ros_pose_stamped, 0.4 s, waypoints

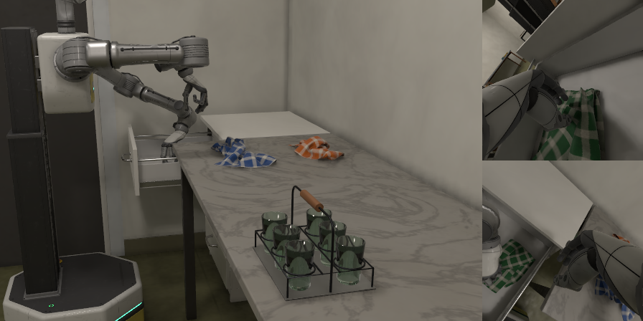R 533 98 932, -24 0 -97, 97 3 -24, 29, tips 15 28 134, 26 74 135, 7 74 136, -11 43 71. L 460 263 657, 4 -12 -99, 84 54 -4, 31, tips 15 -27 134, 26 -74 135, 7 -74 135, -11 -43 71. Base. Camera 125 -2123 1319, 26 93 -26, 96 -27 0
right_pose: {position: {x: 0.5333, y: 0.0982, z: 0.9324}, orientation: {x: -0.693, y: -0.711, z: 0.086, w: 0.086}}
right_gripper: {position: 0.0295}
right_thumb: {thumb_x: 0.0148, thumb_y: 0.0280, thumb_z: 0.1342}
right_index: {index_x: 0.0257, index_y: 0.0737, index_z: 0.1353}
right_middle: {middle_x: 0.0067, middle_y: 0.0737, middle_z: 0.1356}
right_ring: {ring_x: -0.0107, ring_y: 0.0432, ring_z: 0.0715}
left_pose: {position: {x: 0.4597, y: 0.2626, z: 0.6567}, orientation: {x: 0.475, y: 0.878, z: -0.045, w: 0.045}}
left_gripper: {position: 0.0310}
left_thumb: {thumb_x: 0.0147, thumb_y: -0.0272, thumb_z: 0.1340}
left_index: {index_x: 0.0259, index_y: -0.0744, index_z: 0.1353}
left_middle: {middle_x: 0.0070, middle_y: -0.0744, middle_z: 0.1354}
left_ring: {ring_x: -0.0107, ring_y: -0.0429, ring_z: 0.0713}
base: {forward: 0.0000, left: 0.0000, turn_left: 0.000}

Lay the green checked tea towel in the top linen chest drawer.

right_pose: {position: {x: 0.5331, y: 0.0977, z: 0.9322}, orientation: {x: -0.693, y: -0.711, z: 0.086, w: 0.086}}
right_gripper: {position: 0.0288}
right_thumb: {thumb_x: 0.0151, thumb_y: 0.0285, thumb_z: 0.1343}
right_index: {index_x: 0.0257, index_y: 0.0734, index_z: 0.1360}
right_middle: {middle_x: 0.0067, middle_y: 0.0730, middle_z: 0.1355}
left_pose: {position: {x: 0.4598, y: 0.2619, z: 0.6227}, orientation: {x: 0.475, y: 0.878, z: -0.044, w: 0.046}}
left_gripper: {position: 0.0304}
left_thumb: {thumb_x: 0.0146, thumb_y: -0.0266, thumb_z: 0.1339}
left_index: {index_x: 0.0259, index_y: -0.0737, index_z: 0.1354}
left_middle: {middle_x: 0.0068, middle_y: -0.0738, middle_z: 0.1353}
left_ring: {ring_x: -0.0107, ring_y: -0.0433, ring_z: 0.0709}
base: {forward: -0.0004, left: 0.0006, turn_left: 0.001}
